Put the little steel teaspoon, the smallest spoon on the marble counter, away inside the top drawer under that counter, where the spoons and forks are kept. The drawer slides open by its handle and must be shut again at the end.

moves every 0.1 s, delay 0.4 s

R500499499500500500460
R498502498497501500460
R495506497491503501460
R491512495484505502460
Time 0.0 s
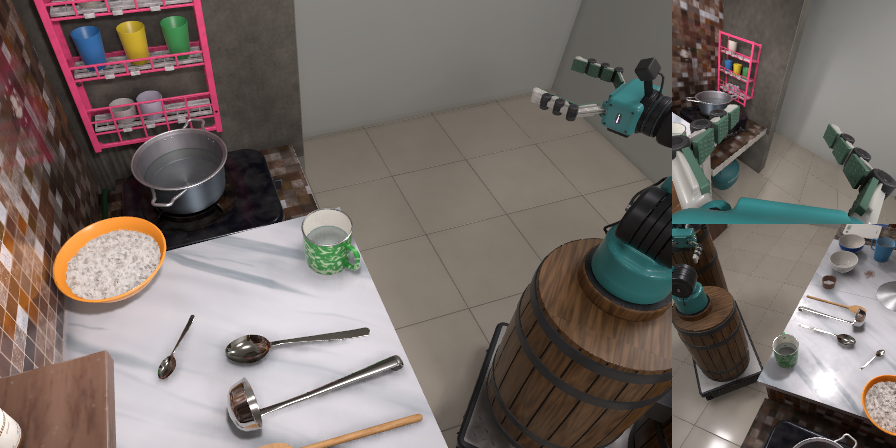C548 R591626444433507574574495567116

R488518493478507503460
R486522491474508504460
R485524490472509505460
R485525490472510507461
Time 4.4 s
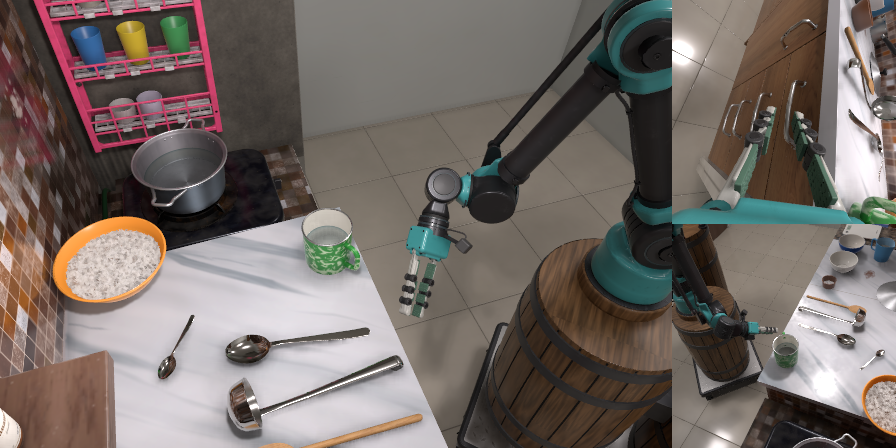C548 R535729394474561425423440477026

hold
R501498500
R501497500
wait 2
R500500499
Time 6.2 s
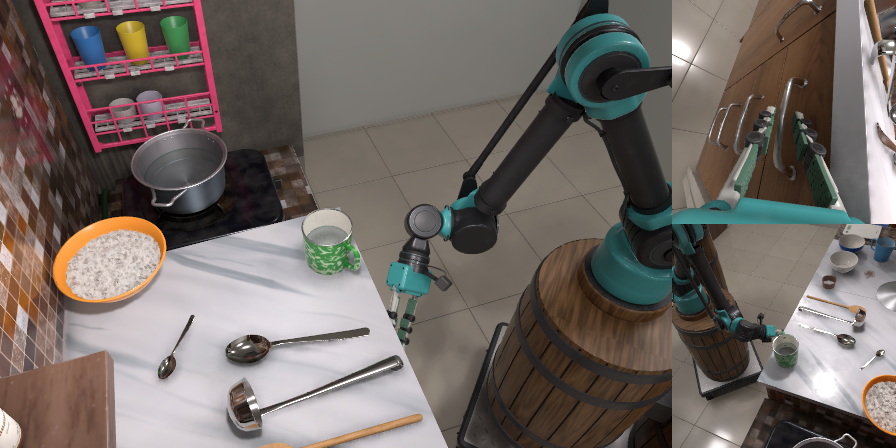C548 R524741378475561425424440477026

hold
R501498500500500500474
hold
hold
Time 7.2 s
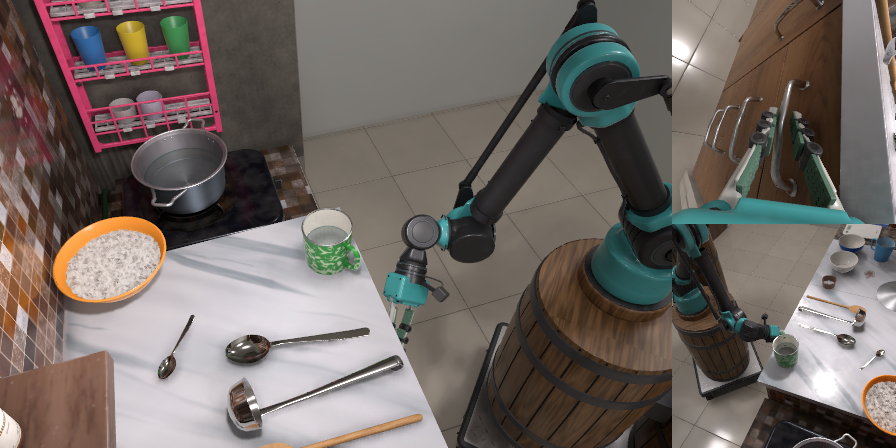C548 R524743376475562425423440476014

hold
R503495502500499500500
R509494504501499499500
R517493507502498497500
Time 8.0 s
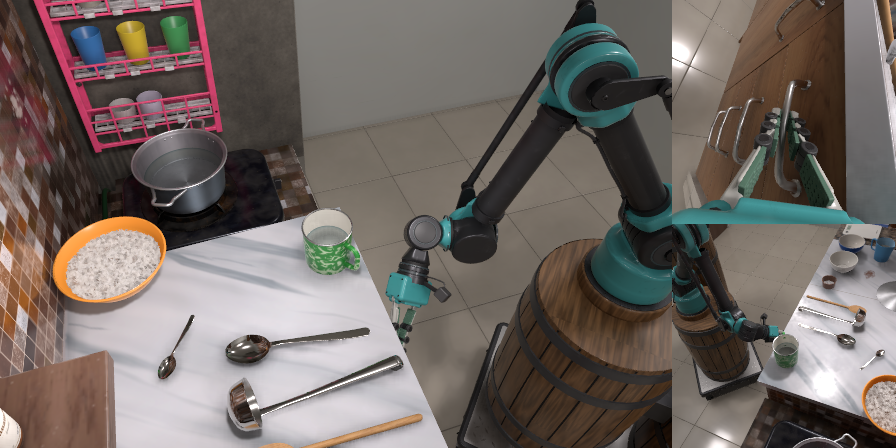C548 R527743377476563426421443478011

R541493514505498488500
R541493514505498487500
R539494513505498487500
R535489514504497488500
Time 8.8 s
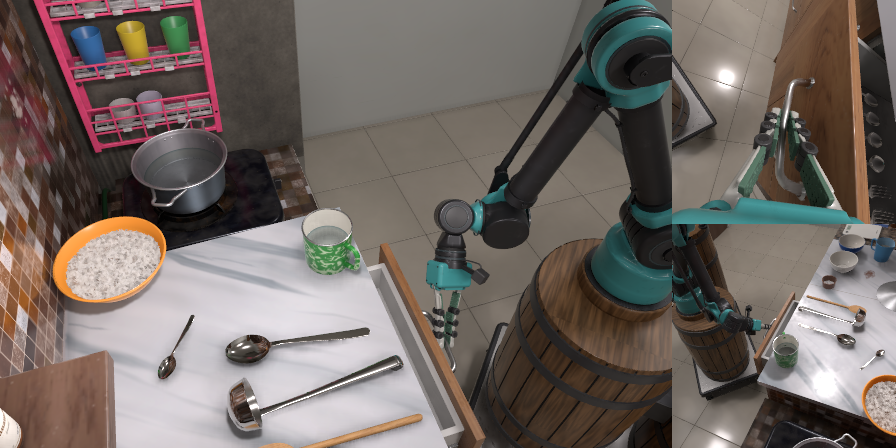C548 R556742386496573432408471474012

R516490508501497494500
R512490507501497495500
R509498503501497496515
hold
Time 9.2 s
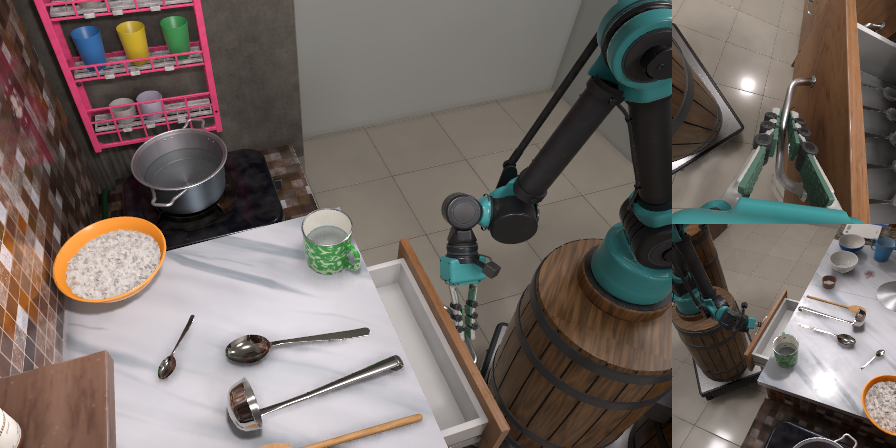C548 R565742389507576435405486473011

R503499501500498499500
hold
hold
R499499500
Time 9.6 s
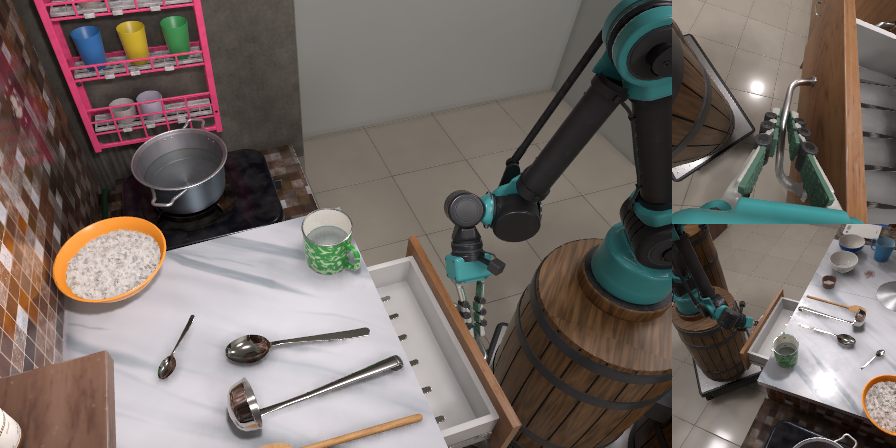C548 R569741390511576436404491473011

hold
hold
hold
R499491507
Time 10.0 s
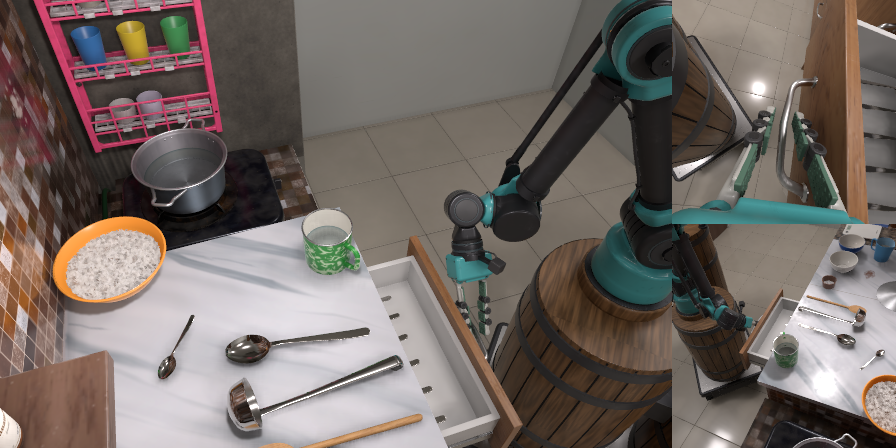C548 R569741390513576437405492471027

R498482514
R499472518499500500500
R501467517497501499500
R506465510495502498500
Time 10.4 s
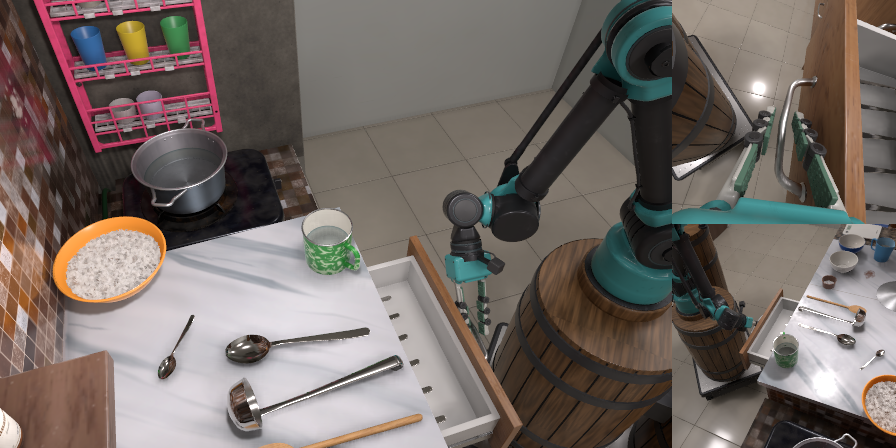C548 R568739392513576437405492471027

R509467501493502497500
R504470493493503497500
R494473489494503498500
R479474486495503498500
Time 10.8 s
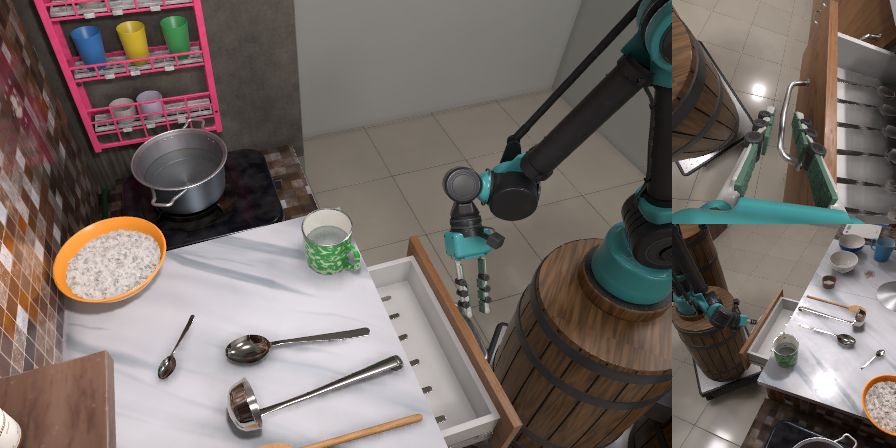C548 R570726398513573433404493473027

R465475485496503498500
R454477486497504499500
R450479486498504499500
R448480486499504500500
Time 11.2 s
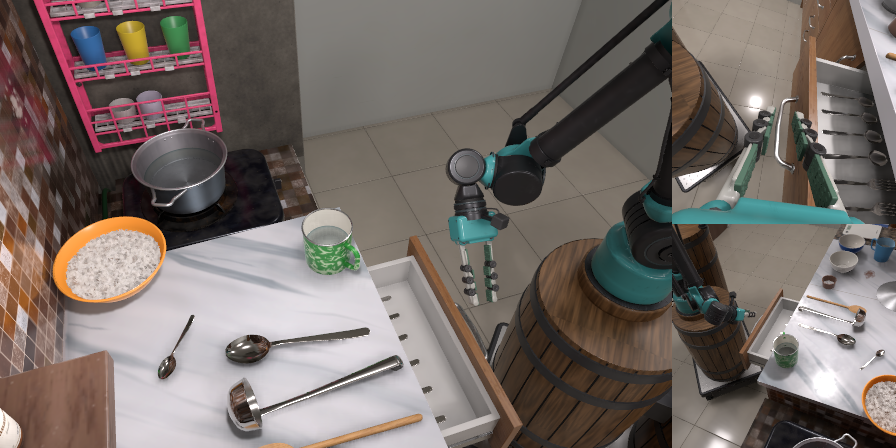C548 R564714394513567427403494477027

R447481485500504500500
R447482486500505500500
R446482486500505500500
R446484488499505500500
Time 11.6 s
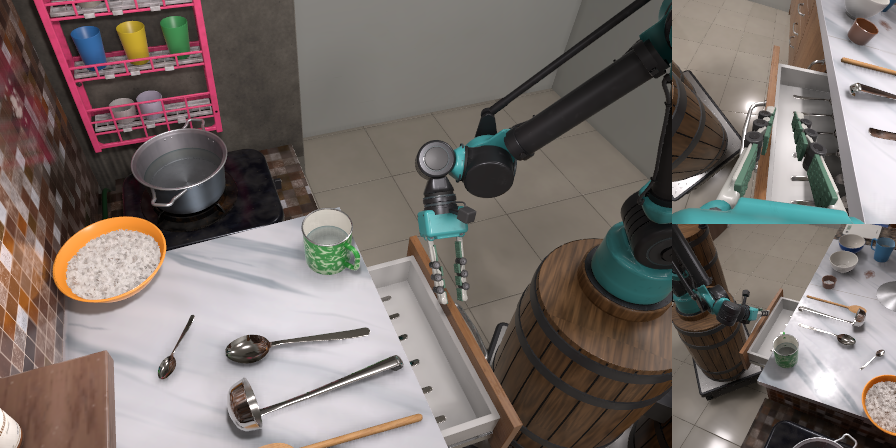C548 R543706388510566426402495482027

R445485489499505500500
R444487491500506500500
R444488493500506500500
R444490495499505500500
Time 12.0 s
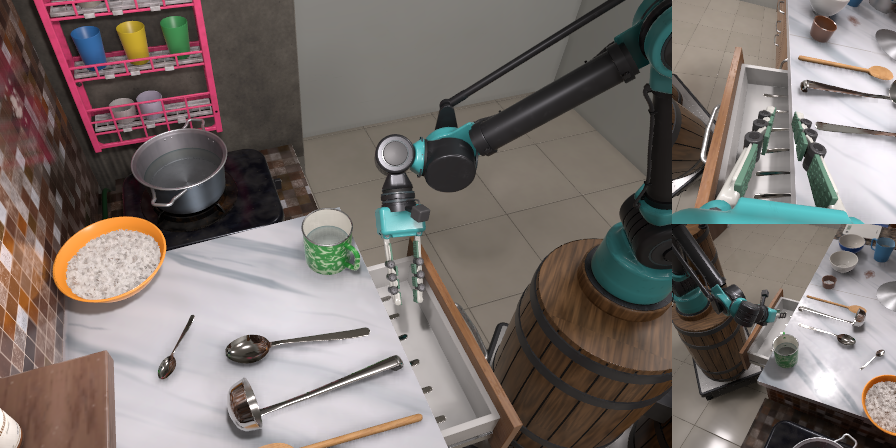C548 R523700384507566425401496487027

R443491496499505500500
R443493497500505499500
R443493497500505499500
R443494497500505499500
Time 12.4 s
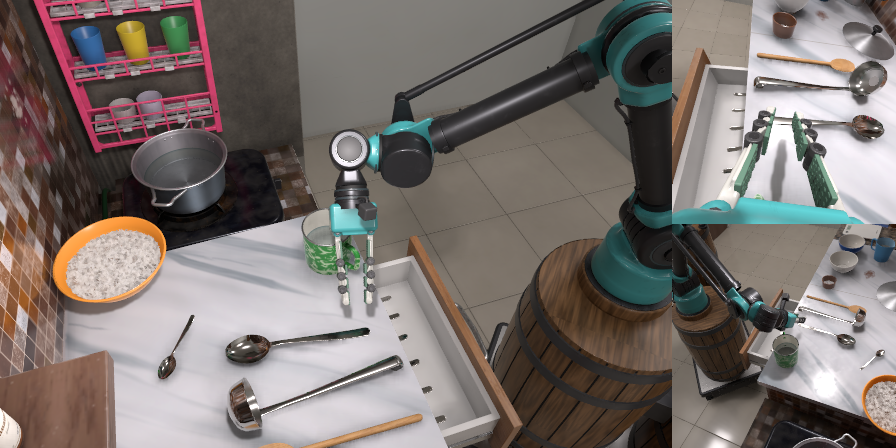C548 R496695381503566425400498494027

R443494498499505499500
R443495498499506499500
R442495499500506499500
R442496498500507500500
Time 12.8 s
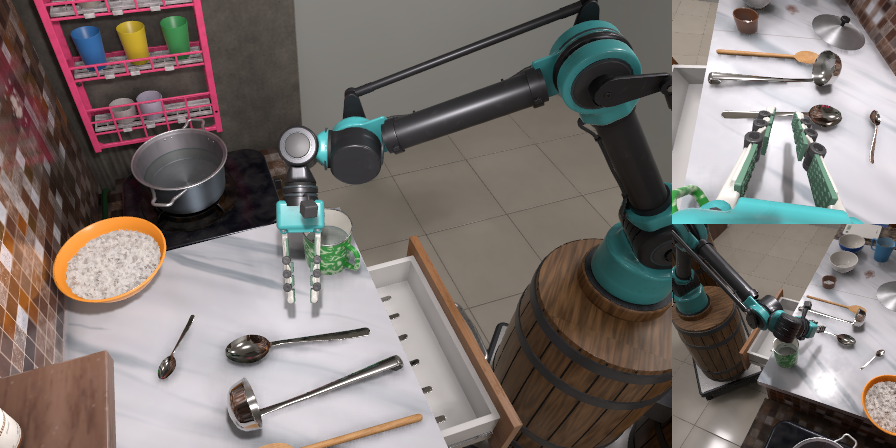C548 R475692380500567425400500500027

R443497498500508501500
R446498498500508502500
R451501498500509502500
R460507496500508502500
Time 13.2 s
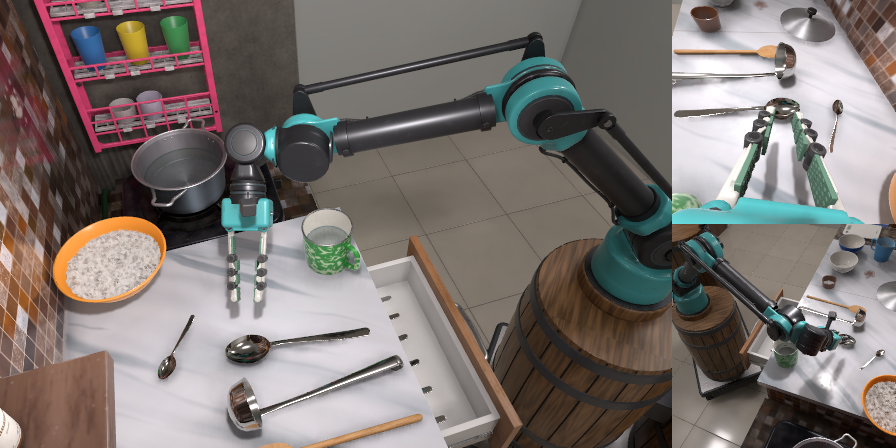C548 R450690380497567426400503507027

R470511494499507503500
R481513494
R491512495500503502500
R497507497
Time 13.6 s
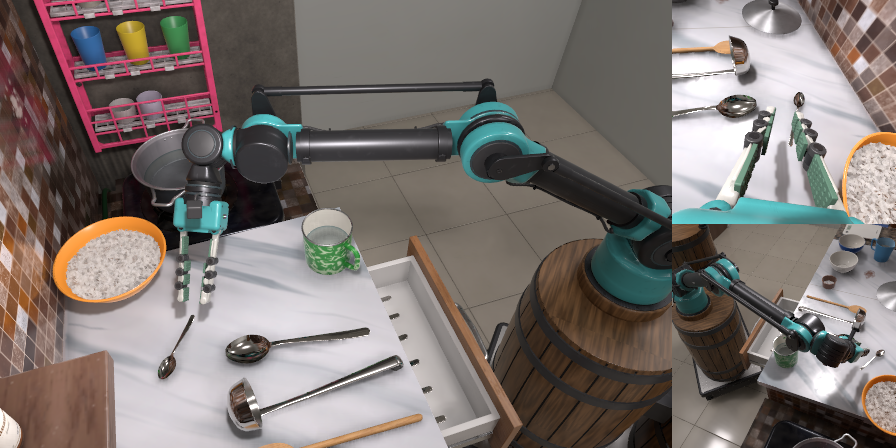C548 R429692379488568427402502518027

hold
hold
hold
hold
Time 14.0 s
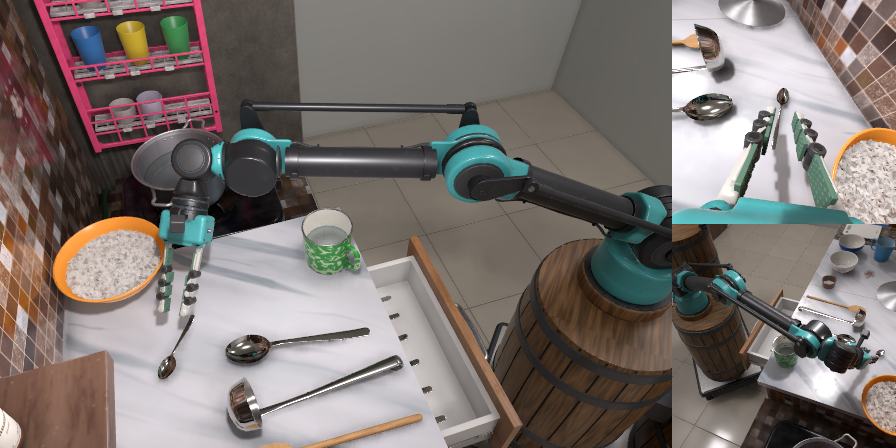C548 R424697377483567428402500522027

hold
R502497501
hold
R502497501
hold
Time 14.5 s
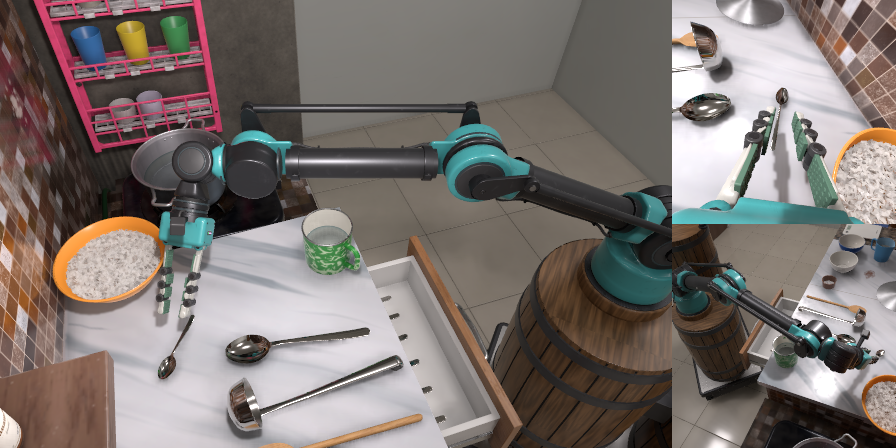C548 R424697377483567428402499522027

hold
R501504496
R501510493
R500517490499500499500
R500521491
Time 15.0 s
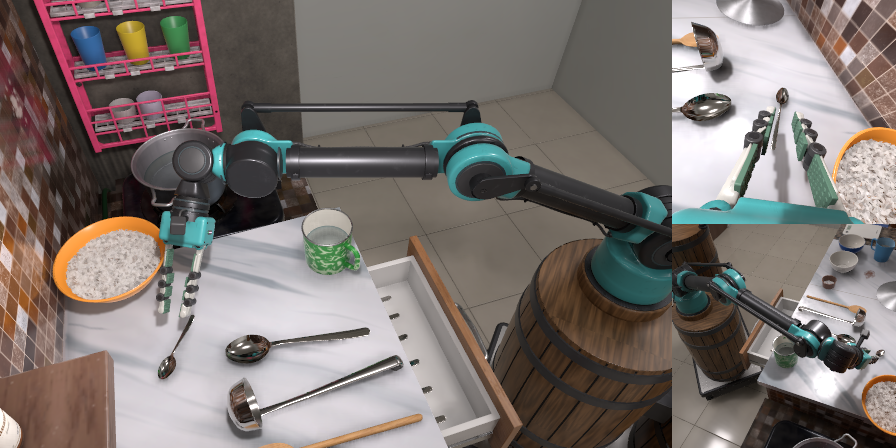C548 R424697378483567428403499522027

R500521493
R501517495
R501513498
R502508499
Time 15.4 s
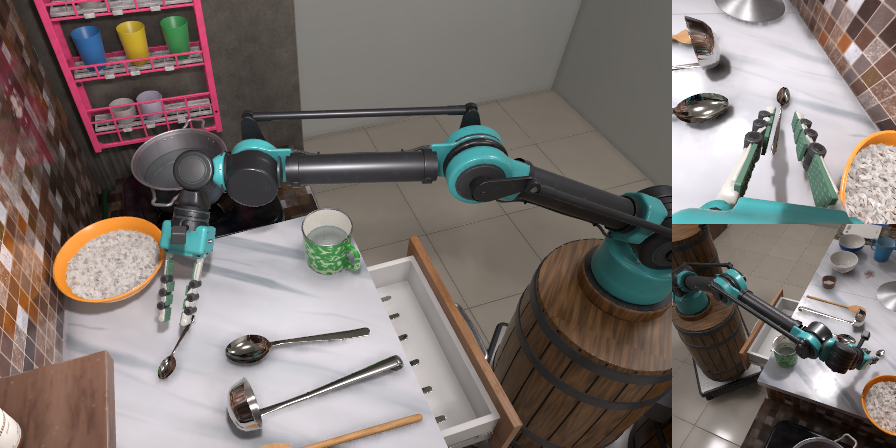C548 R423703374484566427403500522027

R502503500
hold
hold
R501498501
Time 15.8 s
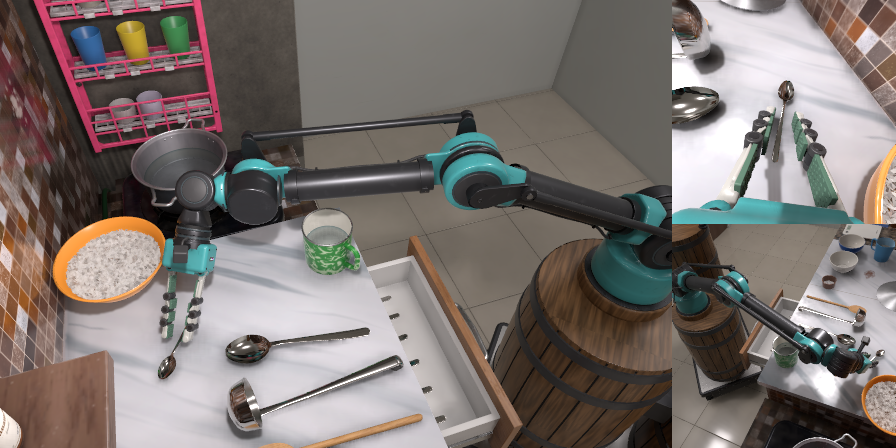C548 R423711372484566427403501522027

R501498501500500500473
hold
hold
hold
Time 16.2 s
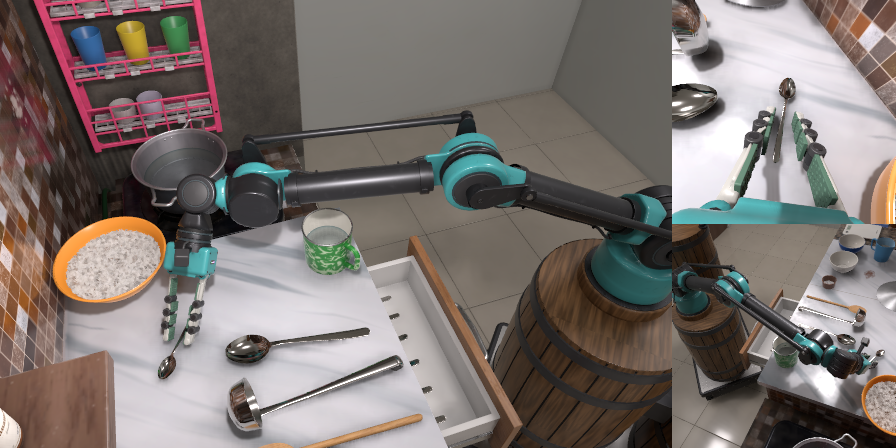C548 R423712372484567427403501522027

hold
hold
hold
hold
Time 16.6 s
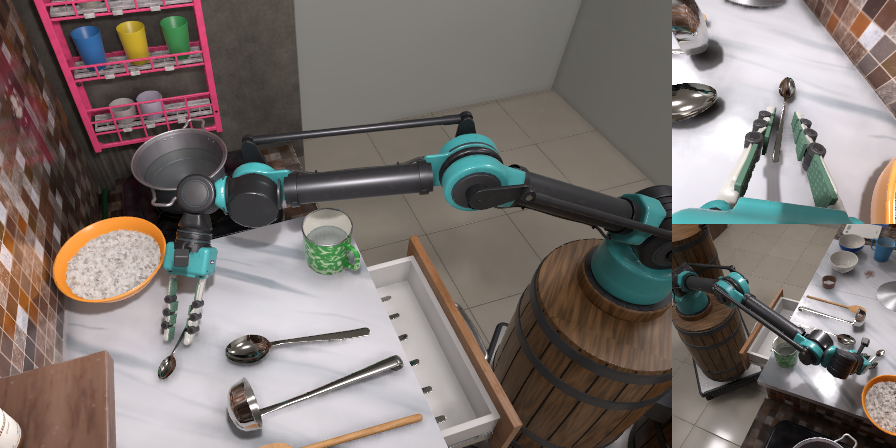C548 R423712372484567427403501522019

hold
hold
R502487500
R503477500
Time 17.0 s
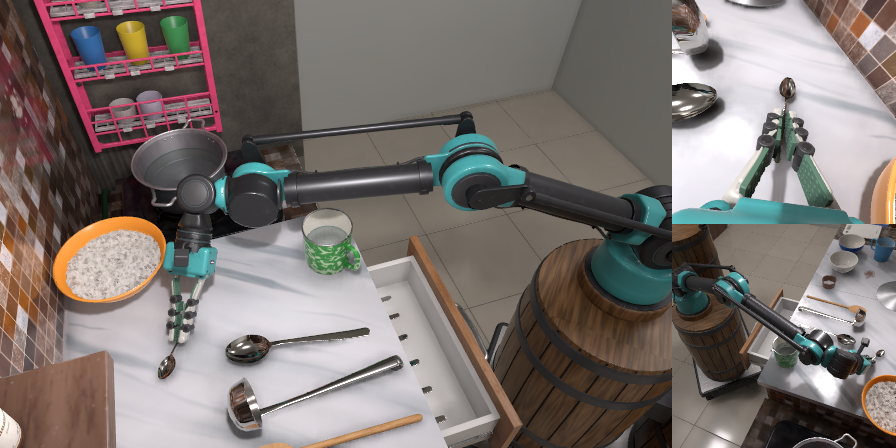C548 R423712372484567427403501522006

R507471501500498500500
R512470502500496499500
R523475503500493498500
R534482504500490497500
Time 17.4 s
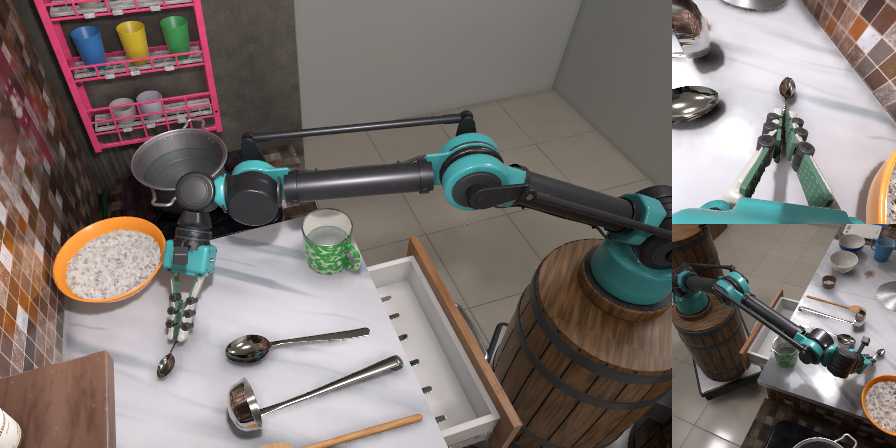C548 R424706372484567427402501522006

R545488506499487496500
R553491508499485495500
R556494509499485495500
R556494509500486496500
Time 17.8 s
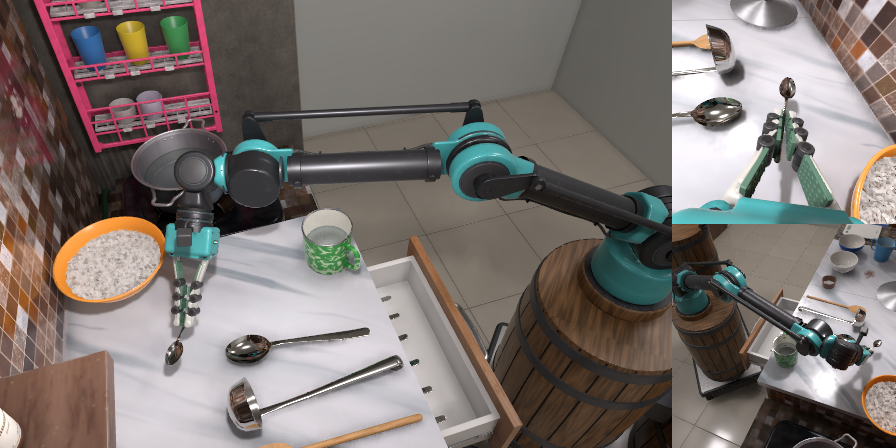C548 R432698373492567426401503513006

R557495508500487498500
R557495508500488499500
R557496507500490499500
R557497507500491499500
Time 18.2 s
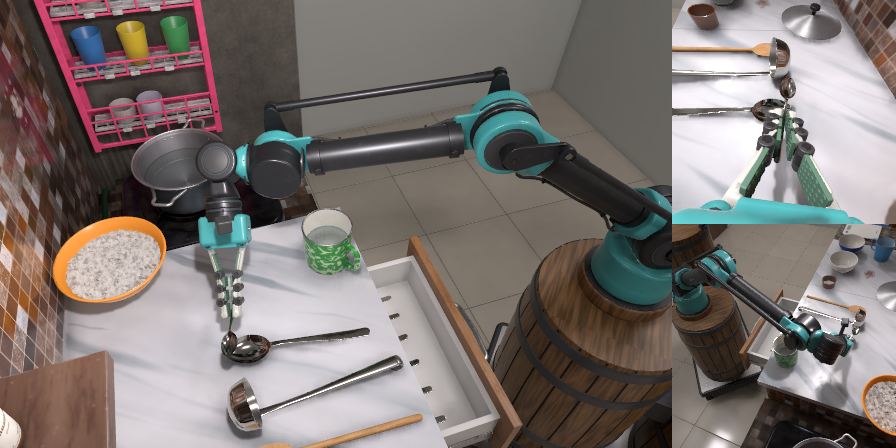C548 R455696376511566426401509493006

R557498507501492500500
R556499507501492501500
R557500507500493502500
R556501506500495502500
